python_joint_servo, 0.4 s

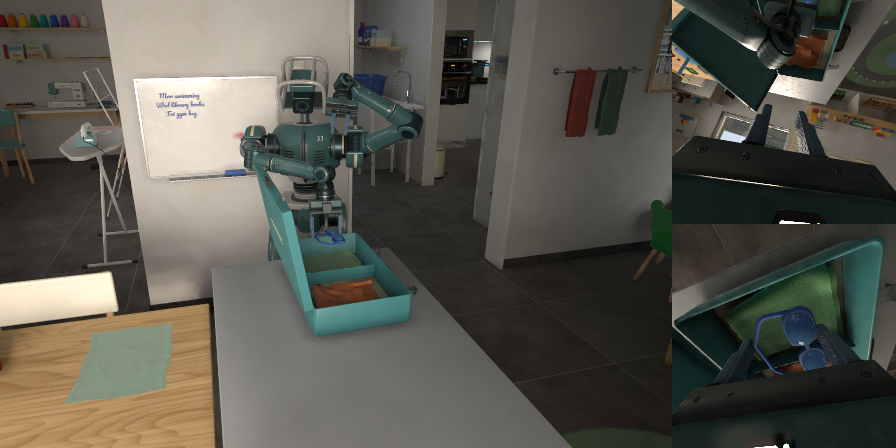R joints 94 -9 -97 55 -89 81 -126, 535 100 909, 14 2 -99, -18 98 0, 86. L joints 119 40 -66 109 81 -101 70, 458 146 1255, 74 -8 -67, 0 99 -12, 34. Torso joints 336. Base. Camera 2102 143 1550, -93 0 -36, 0 100 0
right.servo_j([1.646, -0.151, -1.691, 0.961, -1.552, 1.422, -2.202])
right.gripper.move(0.086)
left.servo_j([2.069, 0.705, -1.149, 1.910, 1.421, -1.766, 1.225])
left.gripper.move(0.034)
torso.move(0.336)
base.move(0.000, 0.000, 0.000)

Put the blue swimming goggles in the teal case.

right.servo_j([1.567, -0.213, -1.722, 0.821, -1.575, 1.370, -2.273])
right.gripper.move(0.084)
